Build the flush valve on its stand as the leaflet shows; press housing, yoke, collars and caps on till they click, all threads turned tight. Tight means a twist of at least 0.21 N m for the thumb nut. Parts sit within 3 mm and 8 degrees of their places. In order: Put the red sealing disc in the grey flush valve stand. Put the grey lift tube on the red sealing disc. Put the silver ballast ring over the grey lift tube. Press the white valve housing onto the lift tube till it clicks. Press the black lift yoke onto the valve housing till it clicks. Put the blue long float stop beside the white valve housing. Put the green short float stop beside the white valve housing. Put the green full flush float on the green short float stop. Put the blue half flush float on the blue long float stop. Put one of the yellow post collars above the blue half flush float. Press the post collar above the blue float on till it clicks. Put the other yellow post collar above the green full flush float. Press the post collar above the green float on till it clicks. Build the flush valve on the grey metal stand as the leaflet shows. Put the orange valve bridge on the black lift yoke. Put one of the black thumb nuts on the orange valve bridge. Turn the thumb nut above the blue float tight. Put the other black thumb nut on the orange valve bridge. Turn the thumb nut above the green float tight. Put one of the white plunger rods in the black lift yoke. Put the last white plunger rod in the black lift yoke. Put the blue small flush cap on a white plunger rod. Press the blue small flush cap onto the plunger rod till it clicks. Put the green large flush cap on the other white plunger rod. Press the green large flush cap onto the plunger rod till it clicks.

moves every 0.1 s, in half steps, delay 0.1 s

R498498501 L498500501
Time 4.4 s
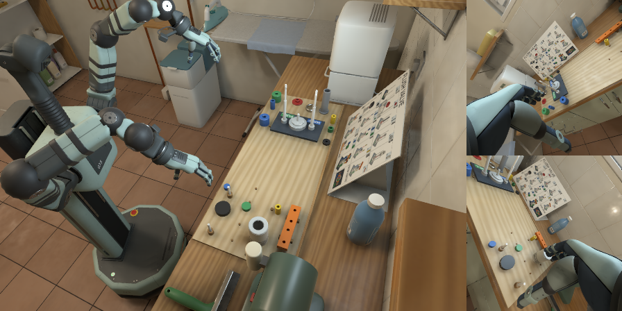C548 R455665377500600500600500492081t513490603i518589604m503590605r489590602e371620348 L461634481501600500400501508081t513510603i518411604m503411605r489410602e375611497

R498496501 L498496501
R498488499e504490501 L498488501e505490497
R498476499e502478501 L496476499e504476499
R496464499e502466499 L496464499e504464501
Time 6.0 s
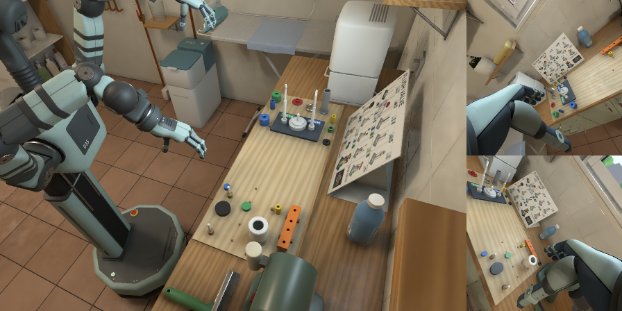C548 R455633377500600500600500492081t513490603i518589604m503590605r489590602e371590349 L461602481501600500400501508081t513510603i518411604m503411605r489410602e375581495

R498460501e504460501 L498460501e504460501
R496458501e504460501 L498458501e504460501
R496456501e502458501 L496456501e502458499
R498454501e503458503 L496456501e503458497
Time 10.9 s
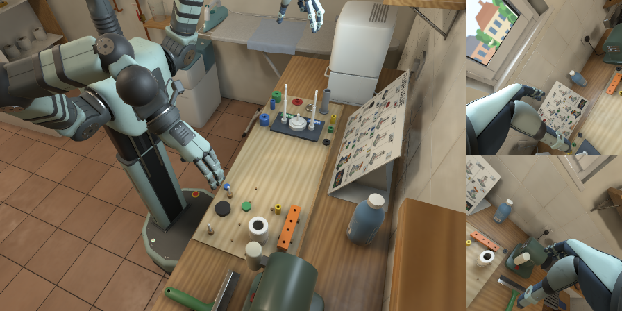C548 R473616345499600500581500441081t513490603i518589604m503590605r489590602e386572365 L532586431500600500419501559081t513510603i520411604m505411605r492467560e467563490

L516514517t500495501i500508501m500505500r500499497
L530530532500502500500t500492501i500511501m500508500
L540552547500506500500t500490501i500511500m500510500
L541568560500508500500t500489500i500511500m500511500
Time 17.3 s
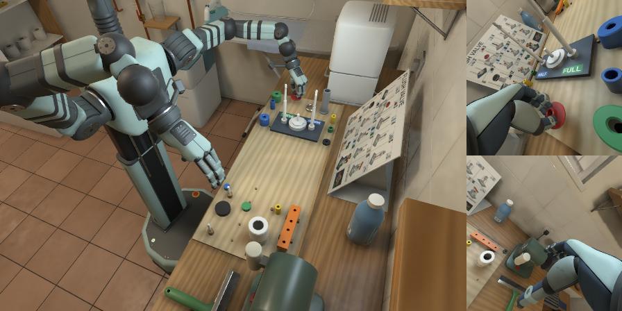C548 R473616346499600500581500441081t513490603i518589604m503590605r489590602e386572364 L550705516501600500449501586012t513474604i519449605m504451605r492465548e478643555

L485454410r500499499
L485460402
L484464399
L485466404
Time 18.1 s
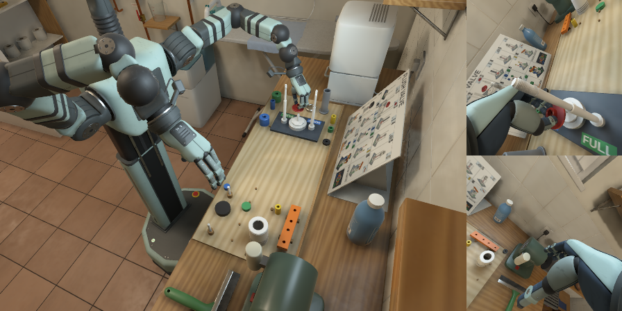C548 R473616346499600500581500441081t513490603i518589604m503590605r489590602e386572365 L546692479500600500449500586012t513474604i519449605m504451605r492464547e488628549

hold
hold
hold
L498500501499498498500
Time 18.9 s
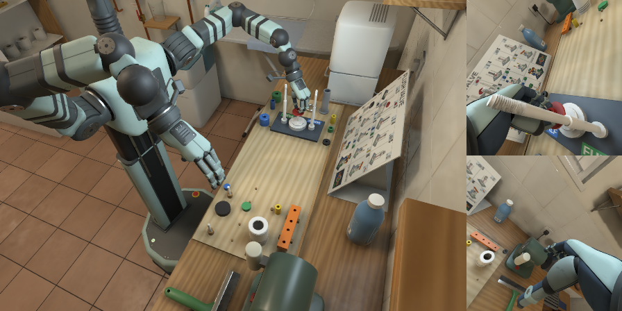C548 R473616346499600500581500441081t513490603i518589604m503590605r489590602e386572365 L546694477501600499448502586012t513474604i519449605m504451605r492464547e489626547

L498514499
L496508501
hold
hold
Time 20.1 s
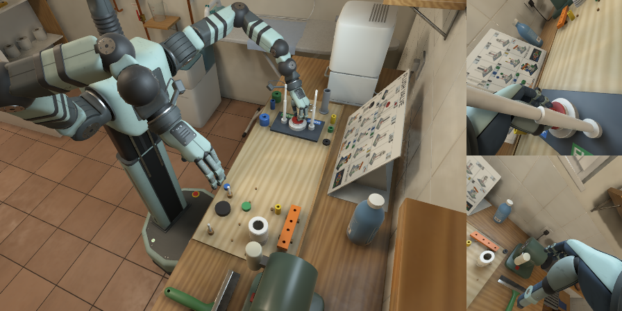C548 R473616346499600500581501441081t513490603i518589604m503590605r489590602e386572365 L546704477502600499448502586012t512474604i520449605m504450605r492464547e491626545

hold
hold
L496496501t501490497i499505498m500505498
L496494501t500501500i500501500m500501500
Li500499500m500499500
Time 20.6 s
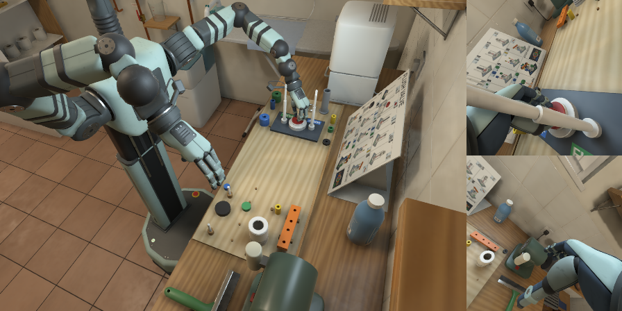C548 R473616346499600500581501441081t513490603i518589604m503590605r489590602e386572365 L546704477501600499448502585012t512474604i520448605m504450605r492464547e491626545

L496492501t500501500
L494482505500498500500i500499500m500499500
L495470509500496500500t500501500i500499500
L497460518500492500500t500505500i500496499m500496499
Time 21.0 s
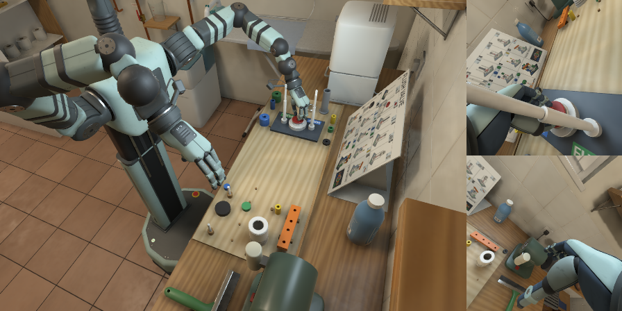C548 R473616346499600500581501441081t513490603i518589604m503590605r489590602e386572365 L546702477501600499447502585017t512475604i521445606m504447606r492464547e491626546

L500456529500490500500t500508500i499492499m500490498r500501504
L512454545500486500500t501511500i499490498m500485498
L527452556500482500500t501512500i499488500m501487500r500500505
L545452561501480502500t501512501i500489501m501489501r500501505
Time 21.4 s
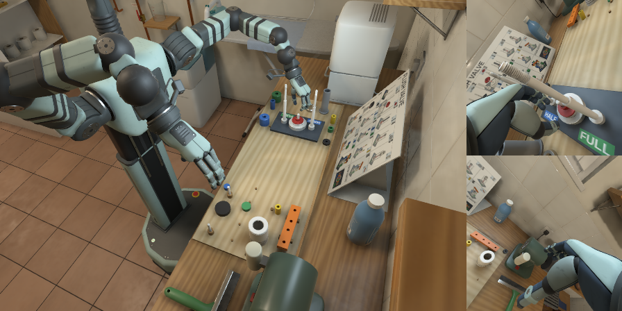C548 R473616346499600500581500441081t513490603i518589604m503590605r489590602e386572365 L548693485501600499440502580036t512484604i520436604m504436604r492465550e486632551

L559452561501478502500t500509500m501493501
L572452554502478501500r500501503
L576456545502478501500m500498500
L578462531500478500500
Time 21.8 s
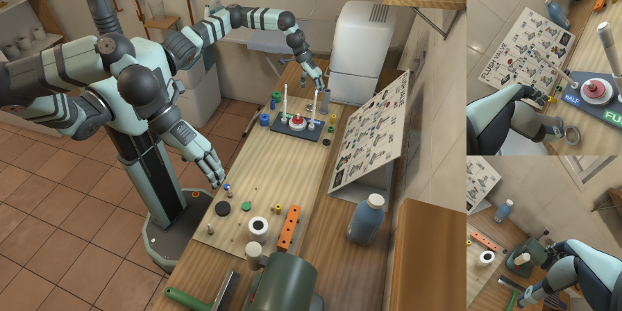C548 R473616346499600500581501441081t513490603i518589604m503590605r489590602e386572365 L562684497500600499428501570054t512494604i520427606m506427605r492466555e487629550

L574476518501480498500
L556498502501486498500
L536514492501492498500
L514514494
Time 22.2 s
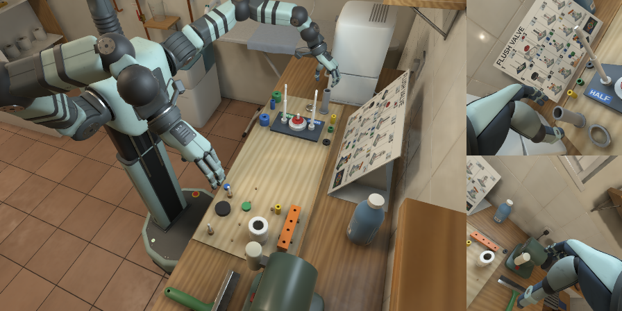C548 R473616346499600500581500441081t513490603i518589604m503590605r489590602e386572364 L577682500500600500420500560055t512494604i520427606m505427605r492466555e495617539

L502504499501498498500
hold
hold
L495514496500500500500t500497500m500502500
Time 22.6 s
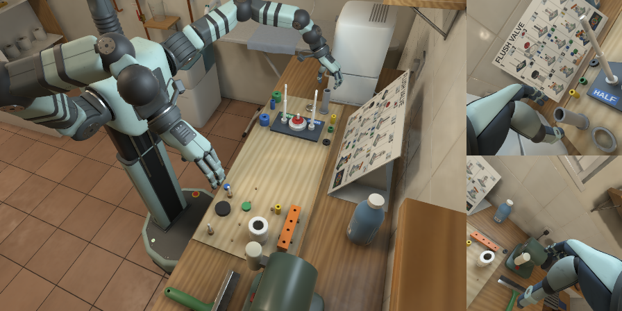C548 R473616346499600500581500441081t513490603i518589604m503590605r489590602e385572364 L578682500501600500419501559055t512494604i520427606m505427605r492466555e495617539

L497532495t500494500i500504500m500505500
L497538497499500502500
L496532499t500494500m500505500
L496524499t500496500i500504500m500505500
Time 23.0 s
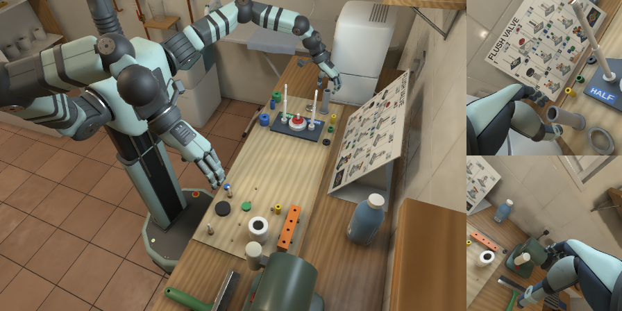C548 R473616346499600500581501441081t513490603i518589604m503590605r489590602e386572365 L578689500500600500419500559046t512489604i520430606m505431605r492466555e496619538

L496516501t500496500i500504500m500505500
L496510501t500497500i500505500m500505500
L496506499t500496500i500505500m500505500
L496502499i500506500m500505500
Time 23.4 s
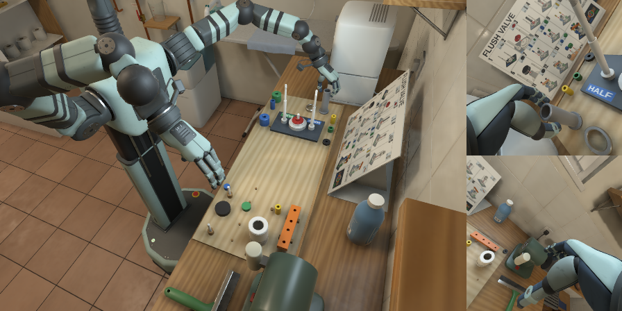C548 R473616346499600500581500441081t513490603i518589604m503590605r489590602e385572364 L577693500500600499419500559036t512485604i520435606m505437605r492466555e497620537

Lt500497500i500506500m500505500
Lt500497500i500506500m500505500
Lt500497500i500506500m500505500
Lt500496500i500506500m500505500
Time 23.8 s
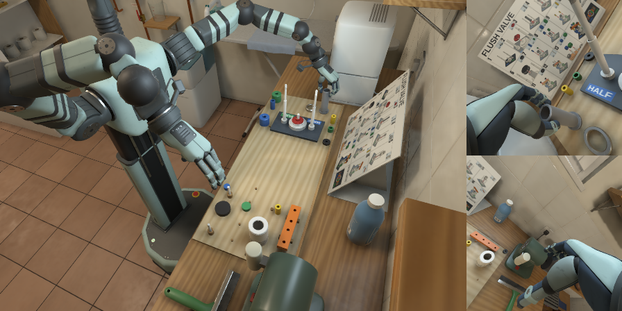C548 R473616346499600500581501441081t513490603i518589604m503590605r489590602e385572364 L578693500500600499419500559027t513482604i520442606m505442605r492466555e497620537

Lt500501500i500507500m500500499
Lt500499500i500502499m500501499
Lt501490498i499505498m500505498r500500499
L496494501t502482496i498506498m500508498r500500497
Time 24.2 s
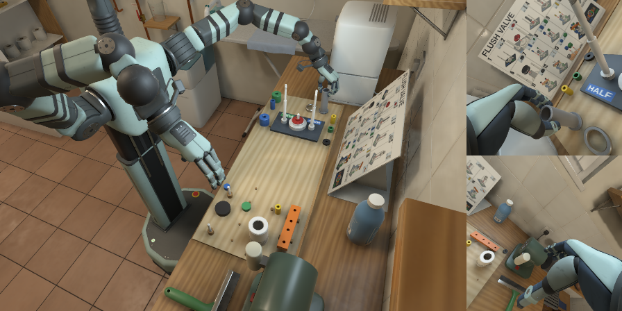C548 R473616346499600500581500441081t513490603i518589604m503590605r489590602e385572364 L578693500500600499419500559026t512483605i521446606m505444605r492466555e497620537

L493476502t501485497m500506499
L487456502500502500500t501485496i499507498m500507498
L463446504500506500500r500500498
L439444501500512500500r500500498
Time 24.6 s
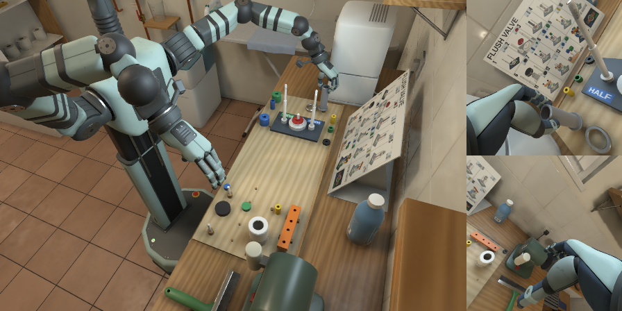C548 R473616346499600500581501441081t513490603i518589604m503590605r489590602e385572365 L576687500500600499420500560023t513480604i520445606m506445605r492466552e496619539

L420448487502516501500t501484496i499508497m499508496r500500498
L409452469501518502500t502482495i498509497m499509496r500500498
L410458453501518502500t502480495i498510497m499510496r500500498
L417462442501518502500t502479494r500499498
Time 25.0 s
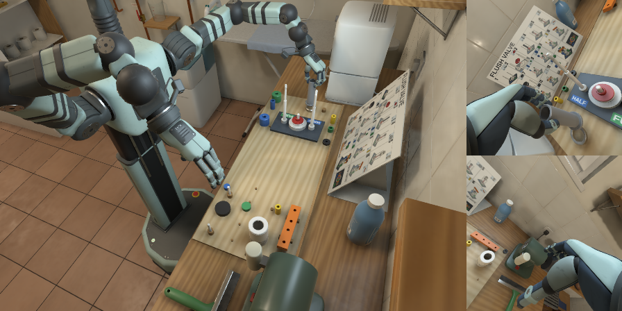C548 R473616346499600500581500441081t513490603i518589604m503590605r489590602e385572364 L560677495499600499428500569022t513480604i520446605m505445605r492466550e488624548

L430466433502516501500r500499498
L443472431501514502500t502480494e511480491
L465484435499512502500e516472482
L482500449499508502500r500499499
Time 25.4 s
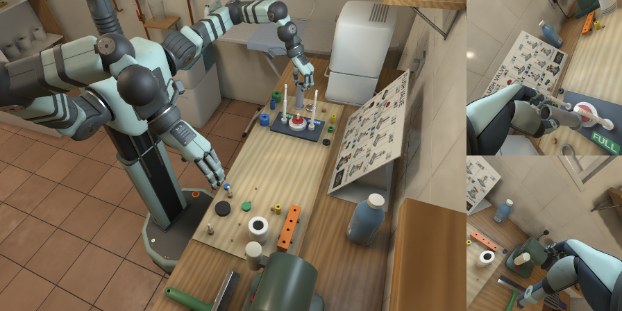C548 R473616346499600500581501441081t513490603i518589604m503590605r489590602e386572364 L547671481498600501436499577022t513480604i520445605m505445605r492465548e488624549

L494500471
L497500491500502500500
hold
hold
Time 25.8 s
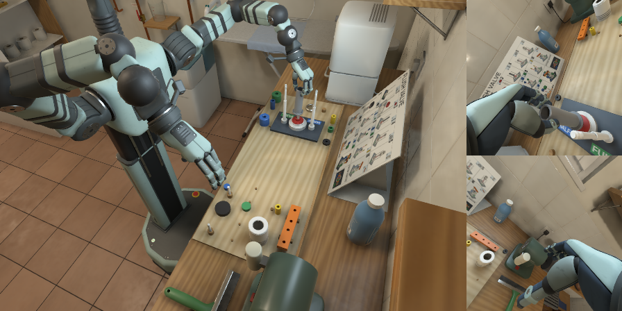C548 R473616346499600500581501441081t513490603i518589604m503590605r489590602e386572365 L546671476498600501438498578022t513480604i520445605m505445605r492464547e490621546

hold
hold
L498500499499500498500
L499504502
L497512503
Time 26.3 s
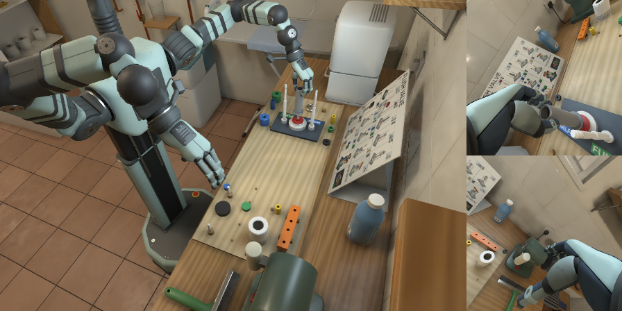C548 R473616346499600500581501441081t513490603i518589604m503590605r489590602e386572365 L546672476499600500438499578022t513480604i520445605m505445605r492464547e490621546

L495520503
L496524501
L498522499
L498516499t501480494m500510496
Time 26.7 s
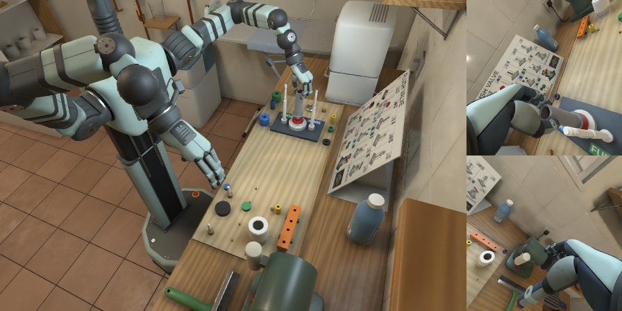C548 R473616346499600500581500441081t513490603i518589604m503590605r489590602e386572365 L546676476499600500438499578022t513480604i520445605m505445605r492464547e489623547

L496510499
L496508499
L496508501
hold
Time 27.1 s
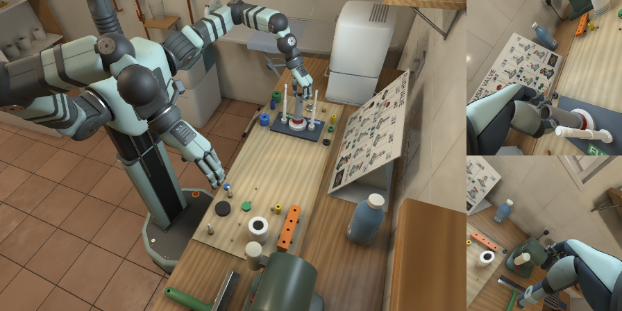C548 R473616346499600500581501441081t513490603i518589604m503590605r489590602e386572365 L546679476499600500438499578022t512480604i520445605m505445605r492464547e489624547

hold
hold
L496506499
L496512499
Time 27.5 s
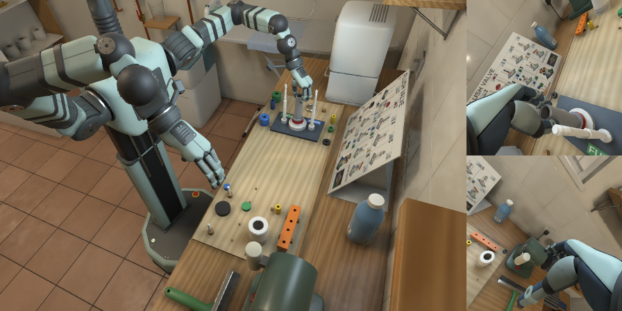C548 R473616346499600500581500441081t513490603i518589604m503590605r489590602e386572365 L546680476499600500438500578022t512480604i520445605m505445605r492464547e489624547

L496510499
hold
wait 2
L498496499t500490498i499505499m500505498
L498494499t500499500i500501500m500501500
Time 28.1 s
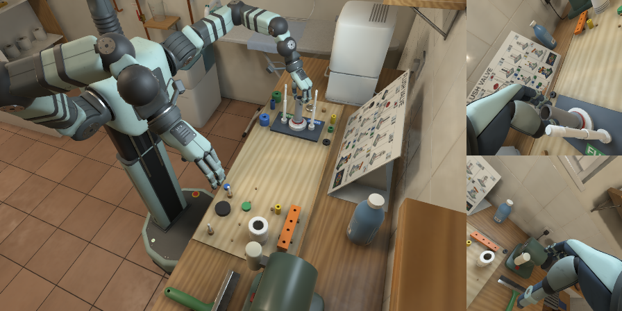C548 R473616346499600500581501441081t513490603i518589604m503590605r489590602e386572365 L546682476499600500438499578022t512480604i520445605m505445605r492464547e489624547

Lt500501500i500499500m500499500
L496492501
L496484501t500500499i500499500m500499500
L496472501t500501500i500499500m500499500
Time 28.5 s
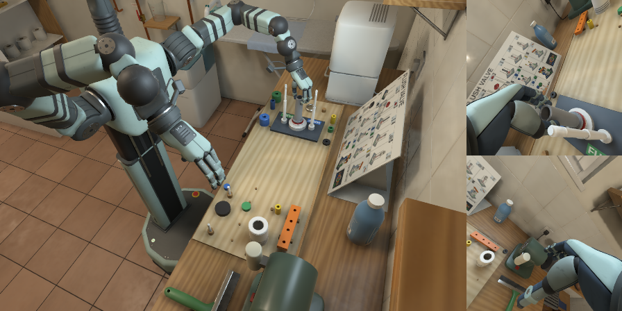C548 R473616346499600500581501441081t513490603i518589604m503590605r489590602e386572365 L546681476499600500438499578026t512482604i520444606m505443605r492464547e489624547

L496462499t500504500i500494500m500495500
L496452499t500508500i500491500m500491500r500501504
L493444504496494501500t500505500
L491440508493488504500t500502500m500496500r500500505
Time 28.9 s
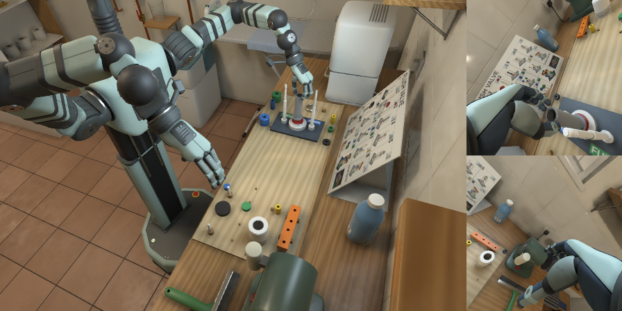C548 R473616346499600500581500441081t513490603i518589604m503590605r489590602e386572365 L546674476499600500438500578034t512485604i520439606m505439605r492464547e489622547

L492458506r500501505
L495484503498496501500
Lr500501503
Lm501500500
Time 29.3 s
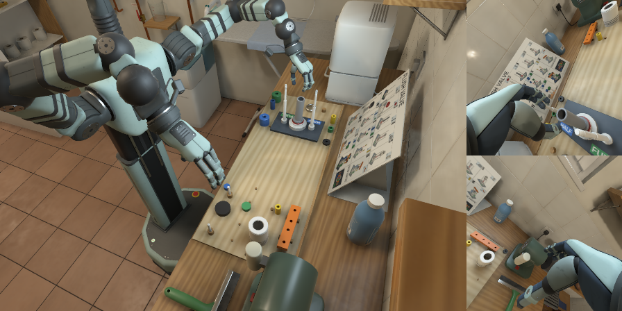C548 R473616346499600500581500441081t513490603i518589604m503590605r489590602e386572365 L545666477497600496434501575040t512488604i520435606m505435605r492466554e488622548

L496498499
hold
hold
hold
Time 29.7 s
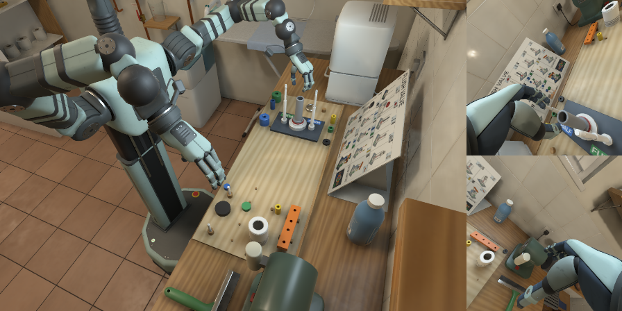C548 R473616346499600500581501441081t513490603i518589604m503590605r489590602e386572365 L545666477497600496433501575040t512487604i520434606m506435605r492466555e488622548

Lt501502501i499496501m499504498
Lt500510501i496488501m499516489
Lt500518500i495481499m499526474
Lt500520498i495481497m500522465
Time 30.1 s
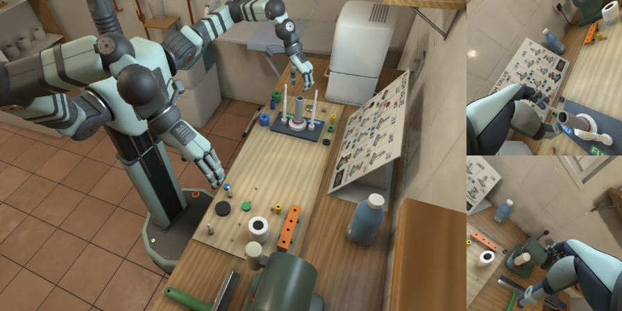C548 R473616346499600500581500441081t513490603i518589604m503590605r489590602e386572364 L545666477497600496433502575042t512490605i519430607m505440603r492466555e488622548

Li495487497m501513472
Li497494498m501505484
hold
Lt500502500m500501495
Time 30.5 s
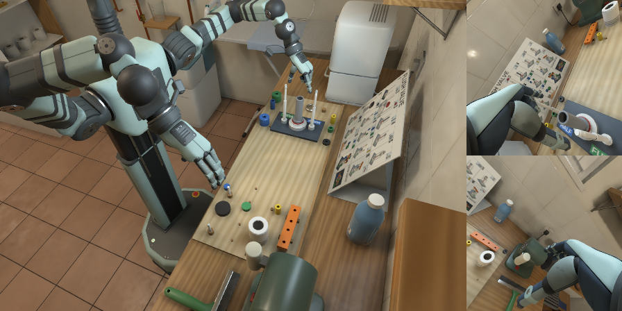C548 R473616346499600500581500441081t513490603i518589604m503590605r489590602e386572364 L545666477497600496433502575060t512509603i513411604m505463568r492466555e488622548

hold
hold
hold
L480476519493492504500t500494502i499506502
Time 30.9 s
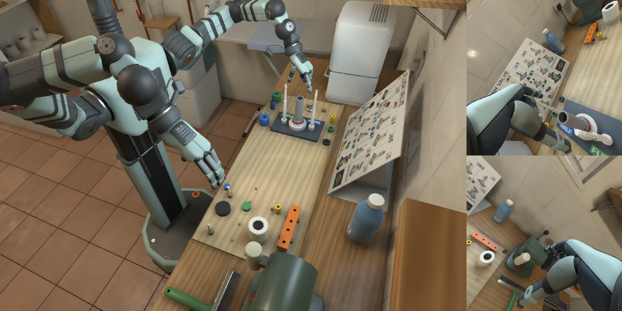C548 R473616346499600500581500441081t513490603i518589604m503590605r489590602e386572364 L545666477497600496433502575061t512511603i513411604m505464563r492466555e488622548

L465460542488484507500t500493502
L459474561483478509500t500489503i500511503m500500499
L464504573480474511500t500498500i500502500e454582535
L477528577478472512500t500498500i500501500e444574536
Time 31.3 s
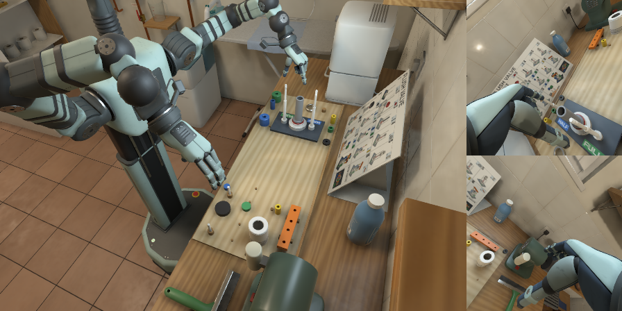C548 R473616346499600500581501441081t513490603i518589604m503590605r489590602e386572365 L540661484494599487426505567051t512505605i512417606m505464563r492466555e484632552

L494544577480472513500t500495501i500505501e438560532
L511550568478474510500t500502499i500500499m500500501e445544525
L523556557478474510500t500499500i500501500e450524523
L534558548478472510500t500492501i500507501m500500499r500500499e464512516
